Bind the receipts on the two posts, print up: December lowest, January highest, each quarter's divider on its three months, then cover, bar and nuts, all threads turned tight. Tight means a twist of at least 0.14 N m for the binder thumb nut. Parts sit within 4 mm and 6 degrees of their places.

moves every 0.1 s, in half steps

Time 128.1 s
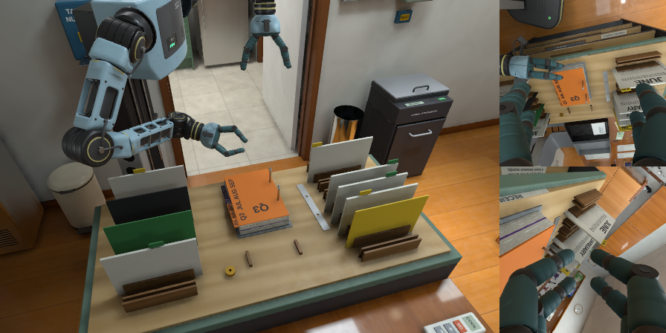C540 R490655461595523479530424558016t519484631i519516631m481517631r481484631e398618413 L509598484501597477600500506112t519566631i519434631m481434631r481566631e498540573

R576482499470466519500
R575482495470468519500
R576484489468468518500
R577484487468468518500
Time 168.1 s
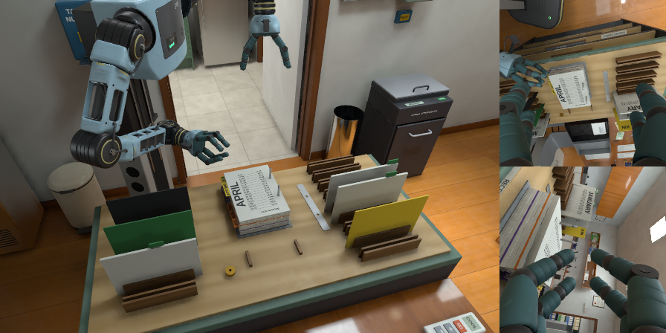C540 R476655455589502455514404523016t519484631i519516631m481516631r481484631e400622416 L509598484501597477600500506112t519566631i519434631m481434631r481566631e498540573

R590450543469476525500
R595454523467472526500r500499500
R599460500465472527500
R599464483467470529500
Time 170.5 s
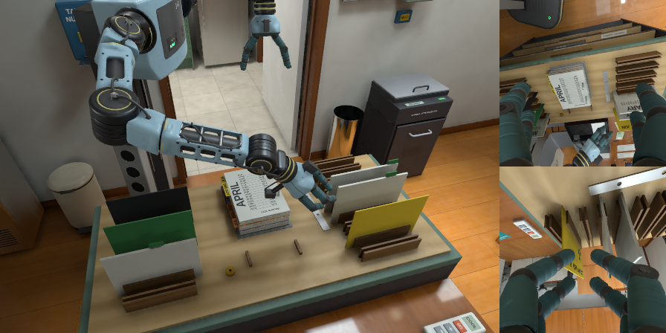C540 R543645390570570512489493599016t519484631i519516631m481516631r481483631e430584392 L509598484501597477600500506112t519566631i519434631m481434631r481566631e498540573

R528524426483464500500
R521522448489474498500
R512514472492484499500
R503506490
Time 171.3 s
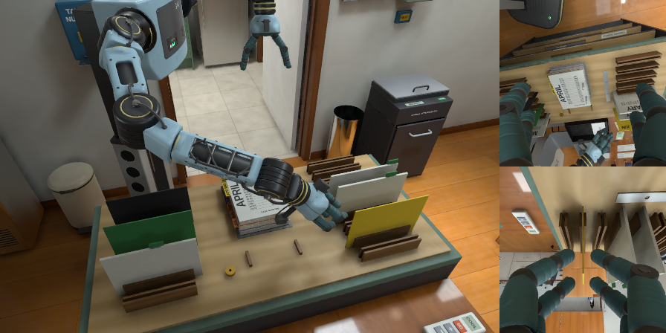C540 R547648381568571518474500596016t519484631i519516631m481516631r481483631e439590396 L509598484501597477600500506112t519566631i519434631m481434631r481566631e498540573

B503502500
B513506500
B524510500
B529513500
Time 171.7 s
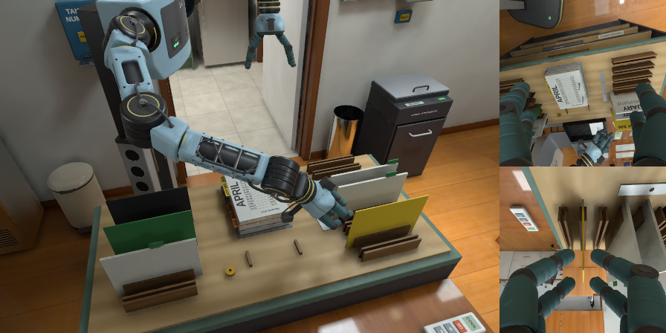C540 R552648383569570518474500597016t519484631i519516631m481516631r481483631e444590398 L514597486502597477600500506112t519566631i519434631m481434631r481566631e503540575

B525511500
B513506500
hold
hold
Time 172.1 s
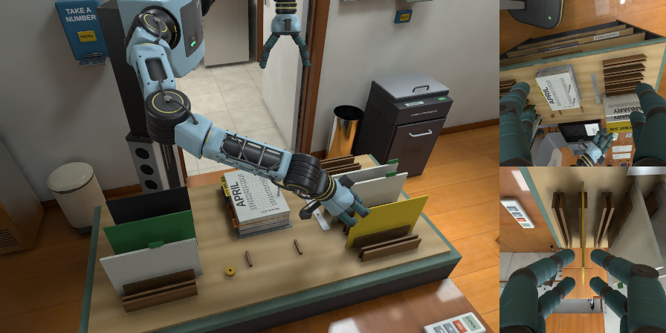C540 R560649385568571518474500597016t519484631i519516631m481516631r481483631e451590399 L522598488501597477600501506112t519566631i519434631m481434631r481566631e510540576

hold
hold
R513504508
hold
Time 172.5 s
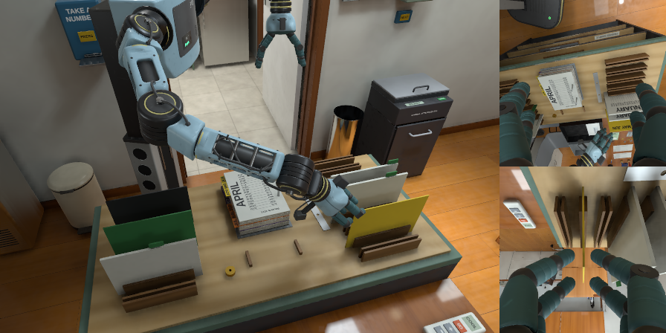C540 R559648384568571518474500597016t519484631i519516631m481516631r481483631e451590399 L521598487501597477600500506112t519566631i519434631m481434631r481566631e509540576

hold
hold
hold
hold
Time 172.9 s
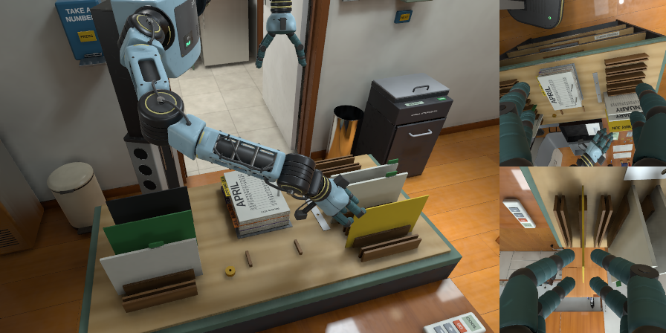C540 R558648384569570518474500597016t519484631i519516631m481516631r481483631e450590399 L520597487501597477600500506112t519566631i519434631m481434631r481566631e509540576

hold
hold
R510508507
R519516509
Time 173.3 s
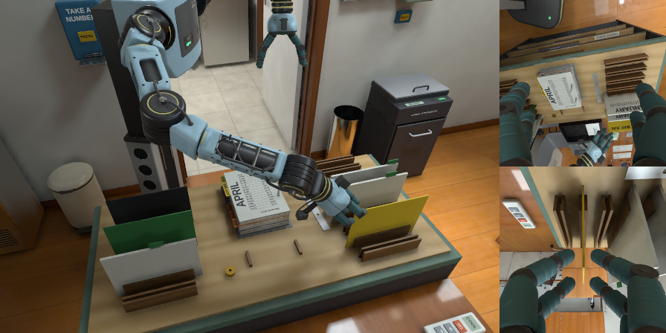C540 R560649385568571518474500597016t519484631i519516631m481516631r481483631e451590400 L521598487501597477600500506112t519566631i519434631m481434631r481566631e509540576

R527526510
R531530512
R531530512
R525524511498502501500
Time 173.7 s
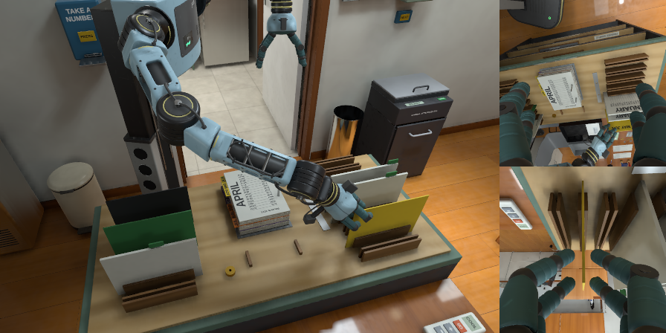C540 R565654386568571519474500596016t519484631i519516631m481516631r481483631e458594404 L521598487501597477600500506112t519566631i519434631m481434631r481566631e509540576

R516514508
hold
hold
R497498502500500500500t500505500i500495500m500496500r500505500
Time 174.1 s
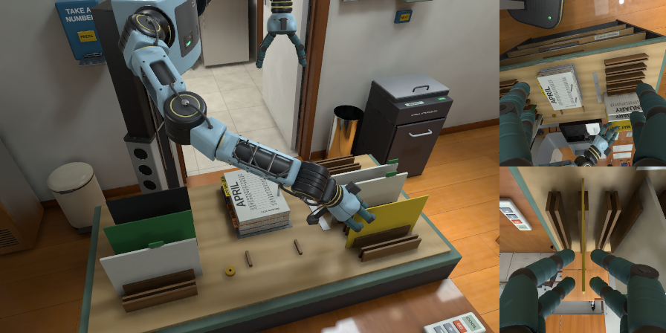C540 R567656386568571518474500597016t519484631i519516631m481516631r481483631e461595406 L521598487501597477600500506112t519566631i519434631m481434631r481566631e509540576

hold
Rt500505500m500496500r500505500
R498496504t500505500i500495500m500496500r500505500
Rt500505500i500495500m500496500r500505500
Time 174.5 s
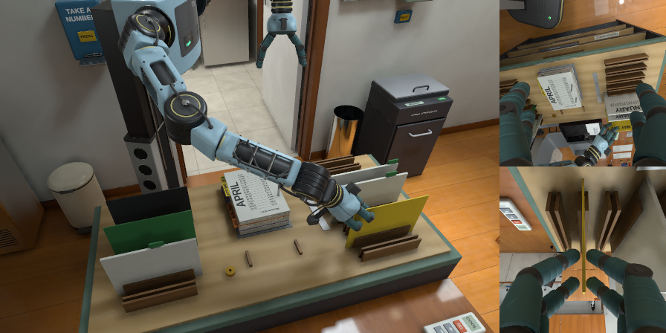C540 R567656386568571518474500597003t519490631i519511631m481511631r481489631e461595406 L521598487501597477600500506112t519566631i519434631m481434631r481566631e509540576

Rt500505500m500496500r500505500
Rt500505500i500495500m500496500r500505500
Rt499500500i500500499m500495500r500505500
Rt499507497i500490496m500491496r500510496
Rt500519489i500472482m500473483r500527483
Rt500529480i500459467m500461467r500539466
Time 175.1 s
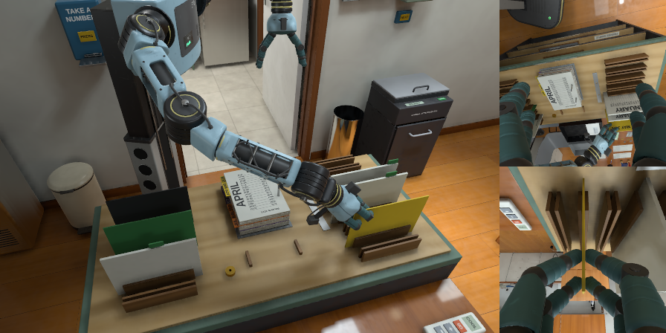C540 R567656386568571518474500597000t518494631i519509631m481508631r481493632e461595406 L521598487501597477600500506112t519566631i519434631m481434631r481566631e509540576

Rt500530477i500457462m500459462r500541461
R497494502t500529478i500458463m500459463r500540462
R495482504r500540463
R497462502t500528479
R497432502
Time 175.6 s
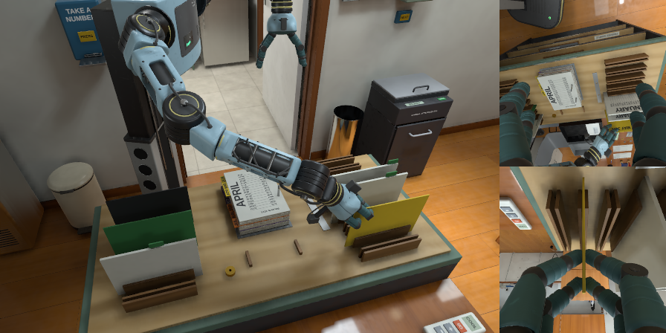C540 R566654386568571518474500597000t519495630i519507630m481507630r481495630e460594405 L521598487501597477600500506112t519566631i519434631m481434631r481566631e509540576

R498406504
R498384504
R496374505
R498374504e490450483
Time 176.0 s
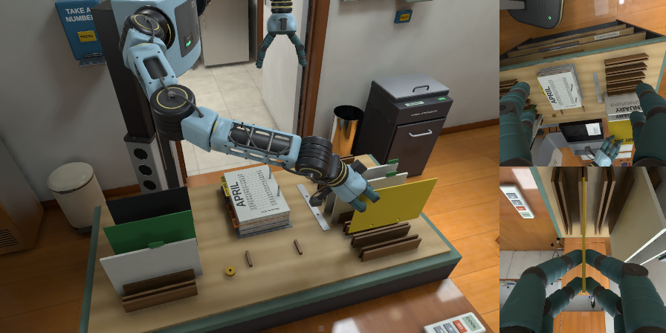C540 R566637386568571518474500597000t519495630i519507630m481507630r481495630e457587401 L521598487501597477600500506112t519566631i519434631m481434631r481566631e509540576

R498382504
R498404504
R497430502
R498458504
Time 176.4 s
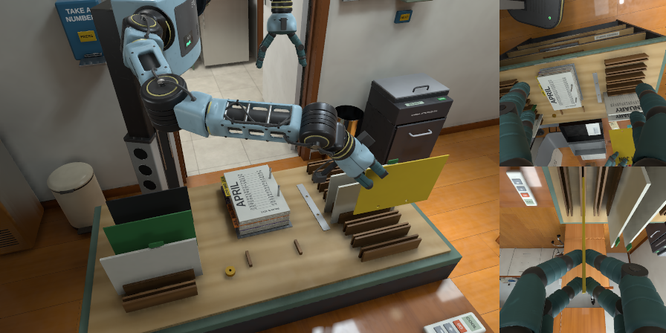C540 R566621386568571518474500597000t519495630i519507630m481507630r481495630e455581399 L521598487501597477600500506112t519566631i519434631m481434631r481566631e509540576

hold
hold
hold
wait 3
R496496505
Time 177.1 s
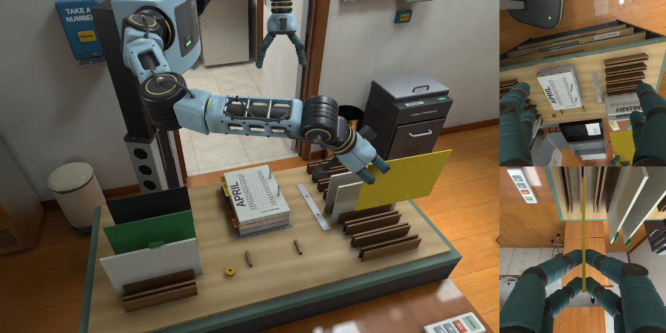C540 R567618386568571518474500597000t519495630i519507630m481507630r481495630e455580399 L521598487501597477600500506112t519566631i519434631m481434631r481566631e509540576

hold
hold
hold
B499500500
R497498502 B491497500
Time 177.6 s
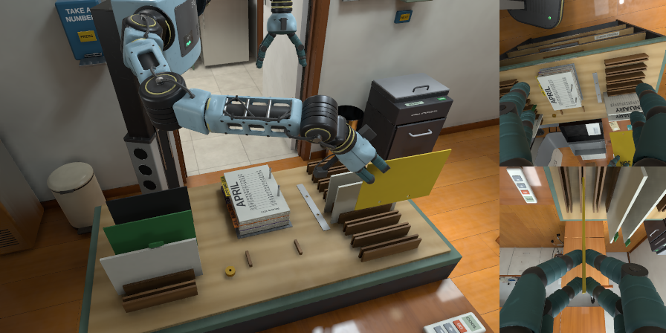C540 R566618387568571518474500597000t519495630i519507630m481507630r481495630e455580399 L521598487501597477600500506112t519566631i519434631m481434631r481566631e509540576

Rt500528481 B479492500
B470488500
B472489500
B484493500
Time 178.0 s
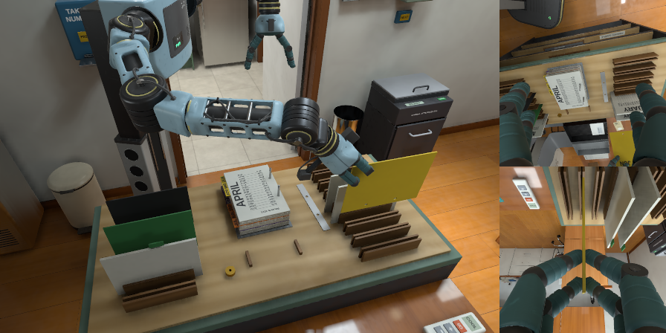C540 R555618384568571518474500597000t519495630i519507630m481507630r481495630e444580396 L509597485502597477600500506112t519566631i519434631m481434631r481566631e499540574

hold
hold
hold
hold
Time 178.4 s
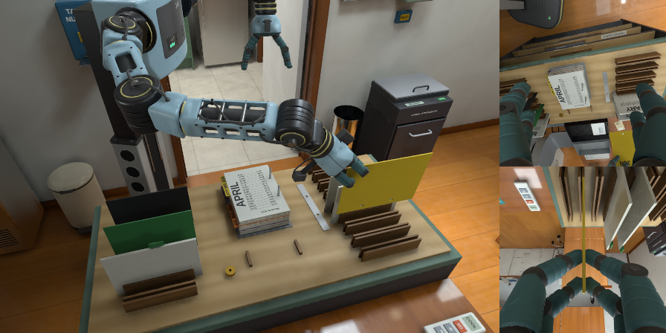C540 R556619385568571518474500597000t519495630i519507630m481507630r481495630e444580397 L511598485501597477600501507112t519566631i519434631m481434631r481566631e498540574

hold
hold
hold
hold
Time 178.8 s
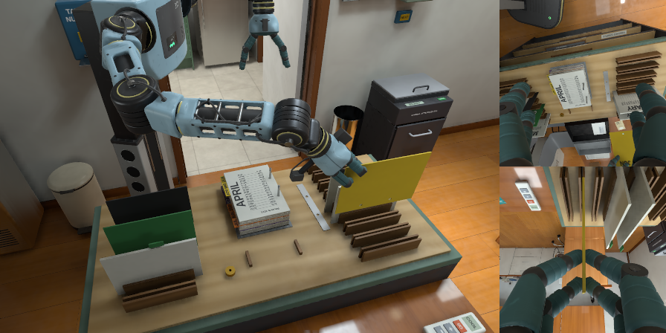C540 R554618384568571518474500597000t519495630i519507630m481507630r481495630e443580396 L508597485502597477600500506112t519566631i519434631m481434631r481566631e498540574

hold
hold
hold
hold
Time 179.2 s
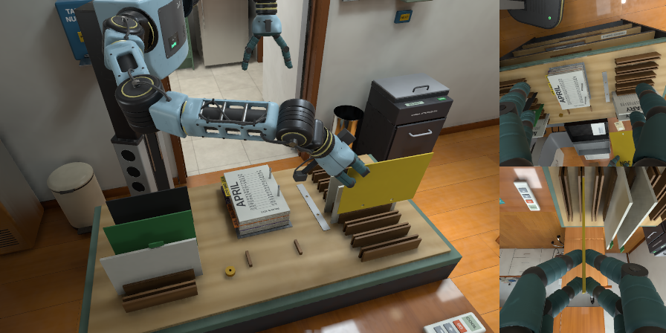C540 R555618384568571518474500597000t519495630i519507630m481507630r481495630e443580396 L510598485501597477600500506112t519566631i519434631m481434631r481566631e498540574

R493504507500506497500
R493514515501514494500
R493530525502524489500
R488538531504534485500 L501500504
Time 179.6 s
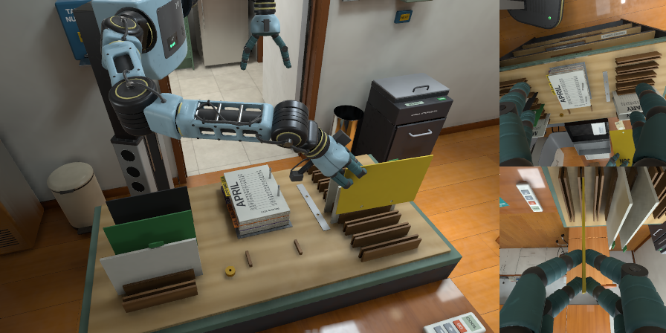C540 R555620385571569514481500598000t519495630i519507630m481507630r481495630e440580395 L509598485501597477600500506112t519566631i519434631m481434631r481566631e498540574

R482546533506540481500t501527481i499458463m499459462r499540462
R475548533509542479500
R471550531511542477500
R467550529514542478500
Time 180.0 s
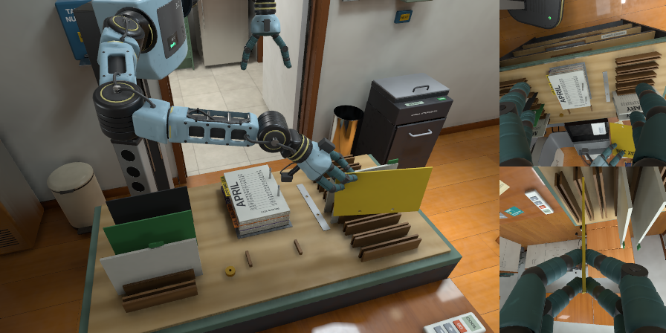C540 R552629389579561498504498600000t519495630i519507630m481507630r481495630e432581393 L509598485501597477600500506112t519566631i519434631m481434631r481566631e498540574

R462548525515542477500
R458544523517540476500
R452538522517540473500
R448532523519538472500
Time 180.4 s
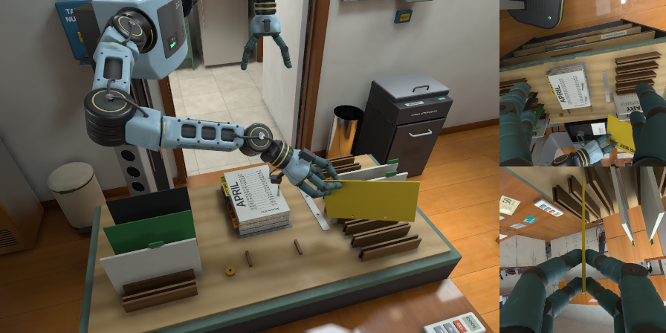C540 R545637393584551484526487596000t519495630i519507630m481507630r481495630e426585392 L509598485501597477600500506112t519566631i519434631m481434631r481566631e498540574

R443528524521536468500
R440522526523534466500
R437518533523532466500
R435514540524530465500
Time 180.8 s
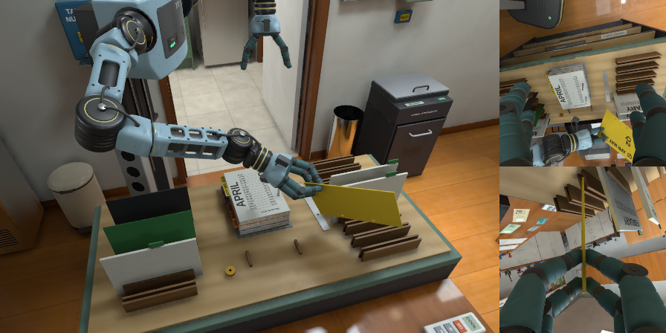C540 R537641396587541473540472587000t519495630i519507630m481507630r481495630e419589393 L509598485501597477600500506112t519566631i519434631m481434631r481566631e498540574

R431512548526528464500
R430510553526528464500
R427506560528526463500
R425504567529524465500e487526509
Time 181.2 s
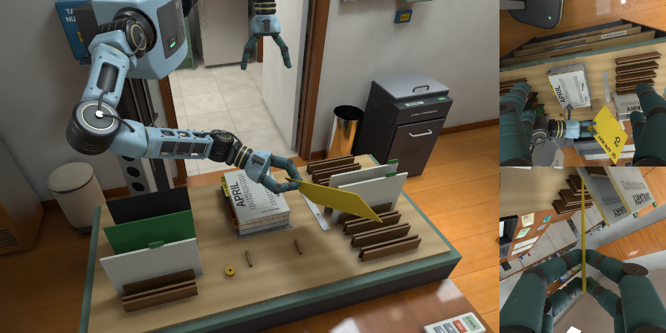C540 R524643404589527463546449573000t519495630i519507630m481507630r481495630e415592394 L509598485501597477600500506112t519566631i519434631m481434631r481566631e498540574

R421502572529522465500
R420502577530522466500
R418502581533520467500
R416502585534520468500
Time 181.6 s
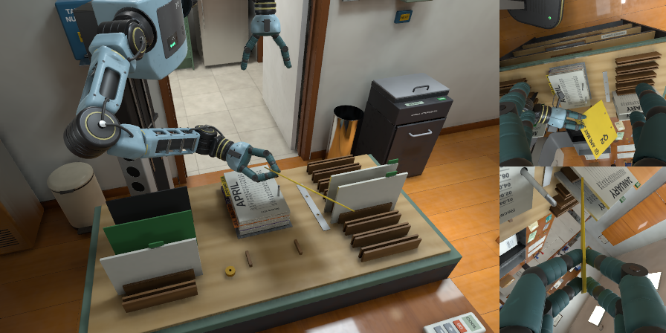C540 R511643416588517455542429556000t519495630i519507630m481507630r481495630e412597396 L509598485501597477600500506112t519566631i519434631m481434631r481566631e498540574

R413504588537518469500
R412504590538518470500
R411506592539516472500
R409506590539514472500
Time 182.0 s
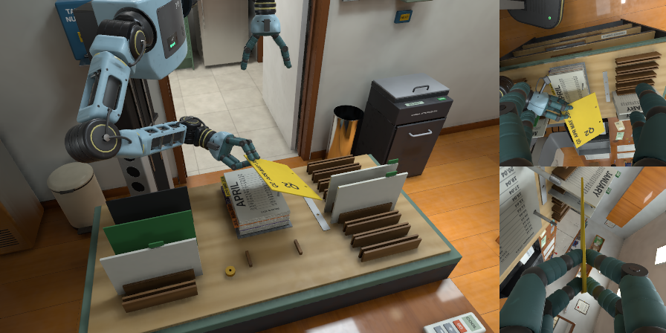C540 R496644430585513450533412535000t519495630i519507630m481507630r481495630e408606401 L509598485501597477600500506112t519566631i519434631m481434631r481566631e498540574

R413508585537512476500
R421510575535510480500e475542540
R445520554525506487500
R469528532
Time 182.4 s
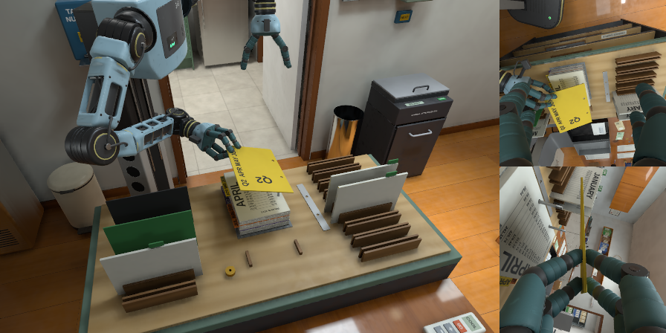C540 R483645442584513447524404514000t519495630i519507630m481507630r481495630e403614407 L509598485501597477600500506112t519566631i519434631m481434631r481566631e498540574

R488526514505500496500t500527482m499459461
R495516506
hold
hold
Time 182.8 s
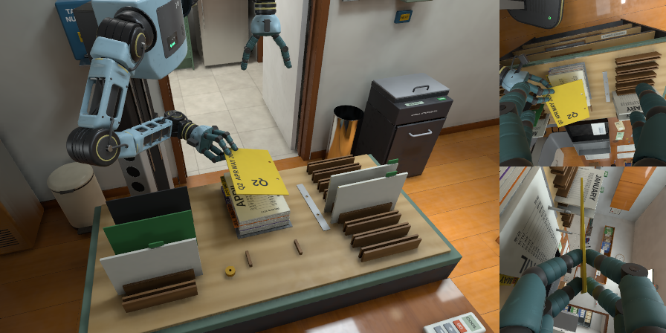C540 R482649443584513447522403511000t519495630i519507630m481507630r481495630e403615409 L509598485501597477600500506112t519566631i519434631m481434631r481566631e498540574

hold
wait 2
R501498502
hold
hold
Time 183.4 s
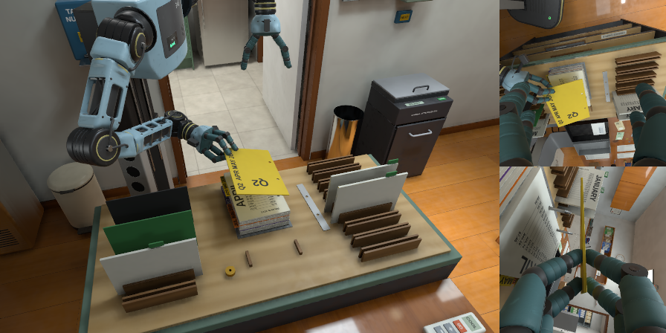C540 R482649443584513447523403511000t519495630i519507630m481507630r481495630e403615409 L509598485501597477600500506112t519566631i519434631m481434631r481566631e498540574

hold
R502504499501498502500
R503508498502496503500
R503514498
R502518499501498502500
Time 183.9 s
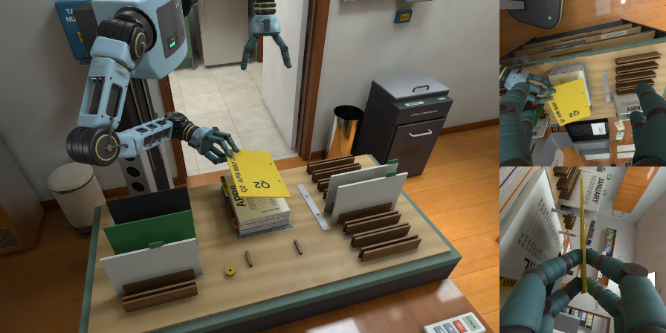C540 R483650443584515449524403511000t519495630i519507630m481507630r481495630e403615408 L509598485501597477600500506112t519566631i519434631m481434631r481566631e498540574

R500518500
R498514501
R497510502
R497512502
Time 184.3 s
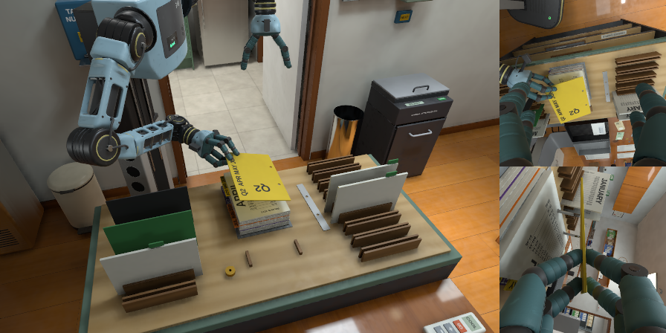C540 R483653443585516449524403510000t519495630i519507630m481507630r481495630e403615409 L509598485501597477600500506112t519566631i519434631m481434631r481566631e498540574

R497520502
R497528502
R498534504
R498532504t500526482i499458462r499540461
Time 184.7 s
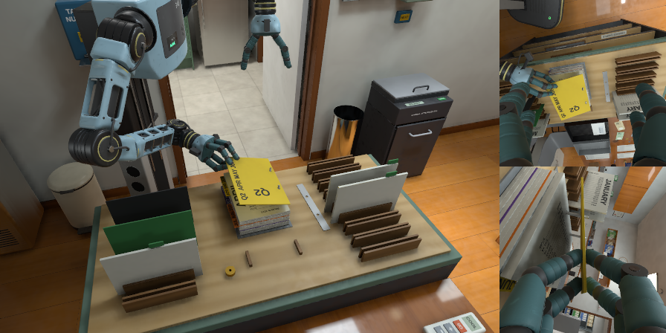C540 R482658443585515449524403510000t519495630i519507630m481507630r481495630e403617410 L509598485501597477600500506112t519566631i519434631m481434631r481566631e498540574

hold
R497510502
hold
R498500501
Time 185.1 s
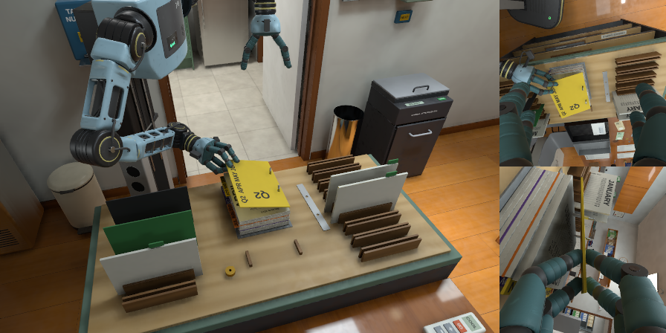C540 R482660443585516449524403510000t519495630i519507630m481507630r481495630e403618411 L509598485501597477600500506112t519566631i519434631m481434631r481566631e498540574

hold
hold
Rt500514493i500475485m500475484r500524484
R498498501500500500500t500501500i500501500m500499500r500499500
Rt500498500i500502500m500502500r500498500
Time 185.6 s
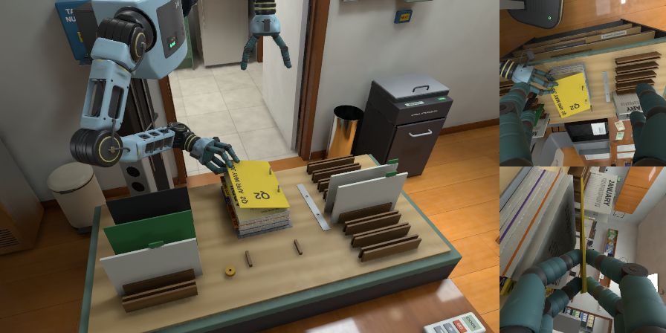C540 R483660443585516449524404510000t519494630i519508631m481507630r481493631e403618411 L509598485501597477600500506112t519566631i519434631m481434631r481566631e498540574

Rt500496500i500504500m500504500r500497500
Rt500491500i500507500m500508500r500492500
Rt500490500i500508500m500509500r500491500
R498498504t500493500i500505500m500506500r500492499
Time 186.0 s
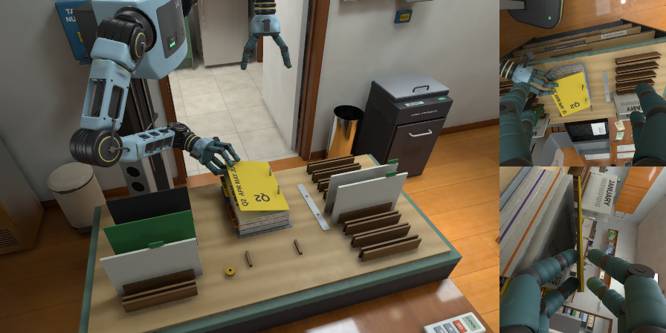C540 R483660443585516449524404510011t519486631i519515631m481514631r481486631e403618411 L509598485501597477600500506112t519566631i519434631m481434631r481566631e498540574

Rr500494499
hold
R498496501i500499500m500499500r500499500
Rt500505499i500492498m500492498r500509498
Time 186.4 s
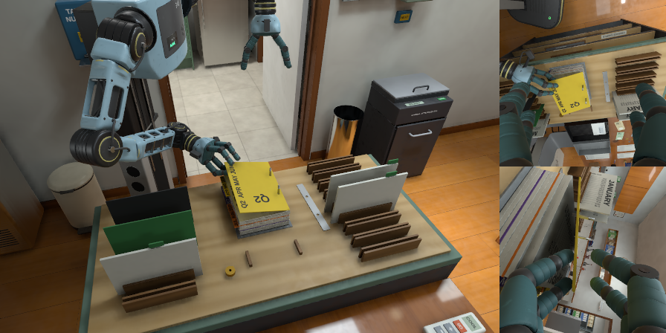C540 R482660443585516449524404510017t519483631i519517631m481517631r481480631e403618411 L509598485501597477600500506112t519566631i519434631m481434631r481566631e498540574

R498494501t500510496i500484493m500484493r500518494
R487496507t500514494i500478490m500479490r500524490
R469496515t500508496i500488494m500488494r500515494
R448498523t500503500i500496499m500496499r500506498
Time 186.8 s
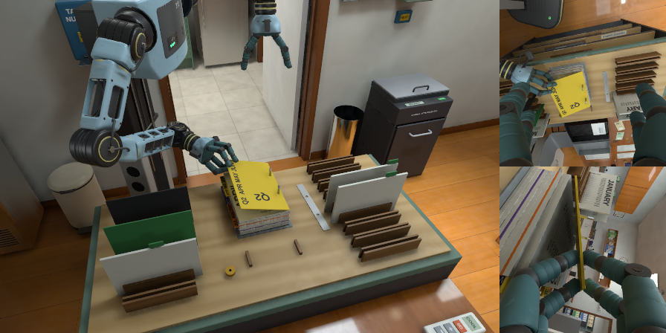C540 R482660443585516449524404510000t519491628i519506627m481506627r481491628e402617411 L510598485501597477600500506112t519566631i519434631m481434631r481566631e498540574

R429496531t500500501i500499500m500499501r500503500
R414496528497496502500t500498502i500501501m500502502r500501501
R407500515495490506500t500497502i500504502m500506503r500496502e476472480
R397502498492480513500t500493502i500511503m500511503r500491503
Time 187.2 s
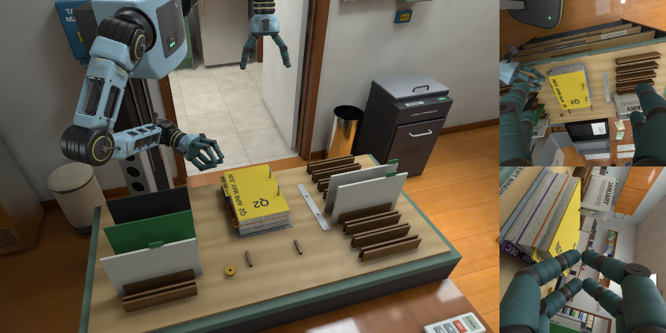C540 R471659447585516450525404511000t519490629i519506628m481507628r481492629e398615411 L509597485501597477600500506112t519566631i519434631m481434631r481566631e498540574

R384500483490472520500
R375494474488466524500
R372488469485464528500
R375482467485464528500
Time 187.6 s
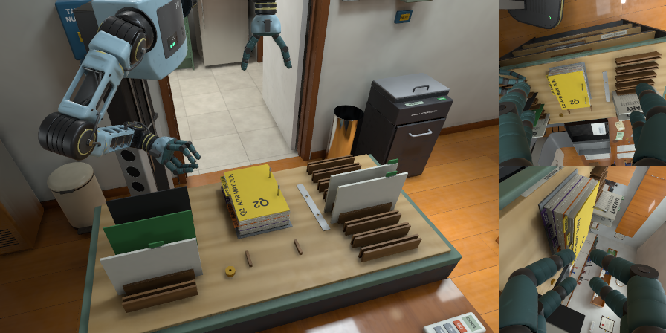C540 R450659443590525465534409523016t519484631i519516631m481516631r481484631e395601401 L509598485501597477600500506112t519566631i519434631m481434631r481566631e498540574

R381480465485464528500
R387478463485464528500
R392478460485464528500
R396478454485464528500
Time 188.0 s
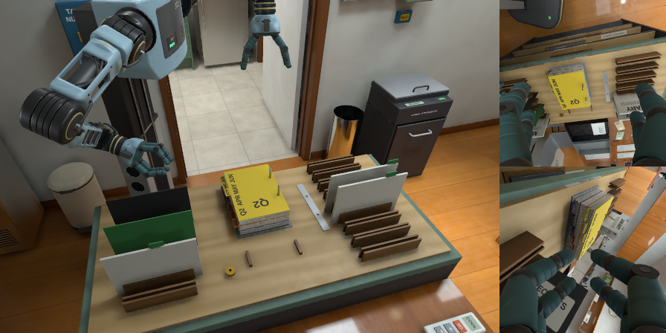C540 R431656437591538482542418538016t519483631i519516631m481516631r481484631e398584394 L509598485501597477600500506112t519566631i519434631m481434631r481566631e498540574

R399478452485462528500
R402480450484462529500
R404480446483462527500
R409482442482464526500
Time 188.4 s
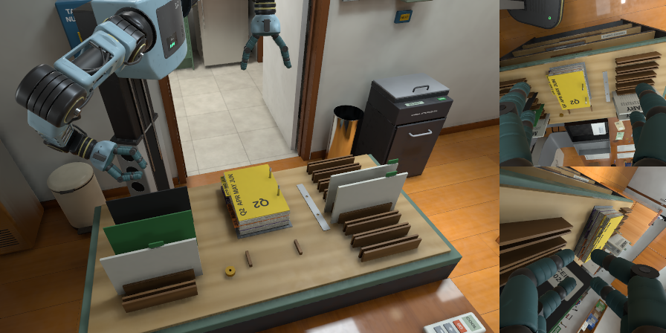C540 R414653429585552498545429554016t519483631i519516631m481516631r481484631e404571391 L509598485501597477600500506112t519566631i519434631m481434631r481566631e498540574

R413482437480464524500
R418484431479464522500
R423486425478462521500
R430490417477462519500
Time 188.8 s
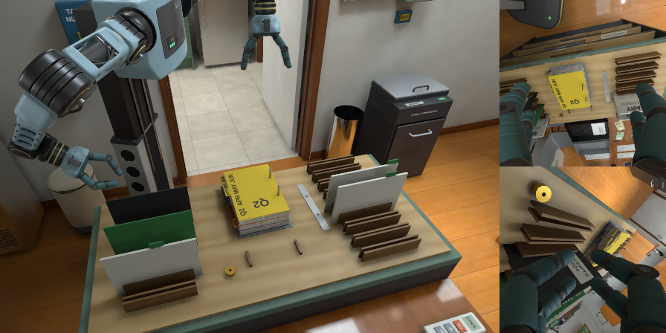C540 R400650418577563509540442571016t519483631i519516631m481516631r481484631e409565391 L509598485501597477600500506112t519566631i519434631m481434631r481566631e498540574

R437494410474462516500
R449498401472462513500
R463500394471462508500
R481504385471462504500
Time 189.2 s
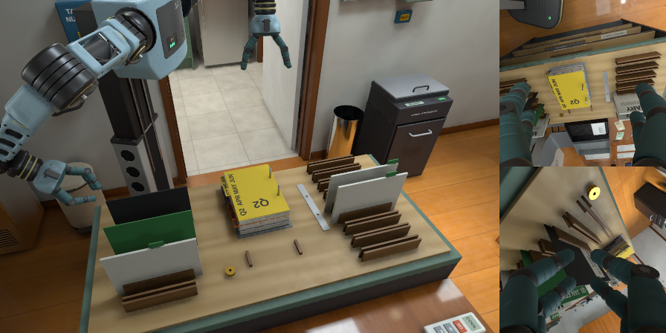C540 R391650404570570515528454584016t519483631i519516631m481516631r481484631e411562391 L509598485501597477600500506112t519566631i519434631m481434631r481566631e498540574

R499508380469464498500
R516510375466464495500
R533508375466466490500
R549504376466466487500
